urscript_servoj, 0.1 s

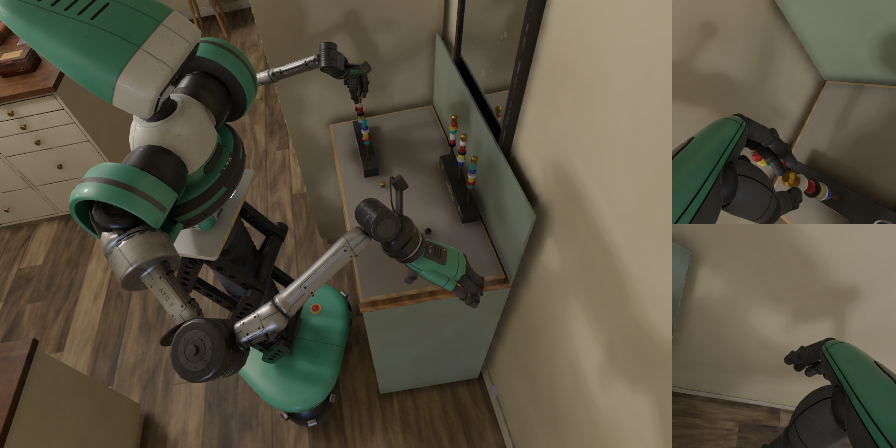R joints 70 41 -57 95 -131 83 -136, 579 -173 1158, 0 0 -100, 100 0 0, 96, tips 15 -12 123, 21 106 124, 4 106 125, -13 107 122, -28 104 102. L joints -35 42 42 133 21 -100 71, 271 520 1047, 1 -1 -100, -26 -97 0, 19, tips 15 -30 125, 24 -64 125, 6 -64 125, -10 -41 66, -21 -39 60. Torso joints 394. Base. Camera 580 -575 1865, -25 57 -78, 96 23 -14
servoj([1.2235, 0.7230, -0.9964, 1.6629, -2.2807, 1.4511, -2.3769]) # right
rq_move(0) # right
set_thumb([0.015, -0.012, 0.123]) # right
set_index([0.021, 0.106, 0.124]) # right
set_middle([0.004, 0.106, 0.125]) # right
set_ring([-0.013, 0.107, 0.122]) # right
set_little([-0.028, 0.104, 0.102]) # right
servoj([-0.6169, 0.7380, 0.7270, 2.3227, 0.3741, -1.7536, 1.2394]) # left
rq_move(205) # left
set_thumb([0.015, -0.030, 0.125]) # left
set_index([0.024, -0.064, 0.125]) # left
set_middle([0.006, -0.064, 0.125]) # left
set_ring([-0.010, -0.041, 0.066]) # left
set_little([-0.021, -0.039, 0.060]) # left
set_torso([0.394])
set_base([0.000, 0.000, 0.0000])

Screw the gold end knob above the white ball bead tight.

servoj([1.2233, 0.7222, -0.9966, 1.6606, -2.2804, 1.4502, -2.3779]) # right
servoj([-0.6134, 0.7441, 0.7208, 2.3166, 0.3765, -1.7605, 1.2397]) # left
rq_move(204) # left
set_base([0.000, 0.000, -0.0004])
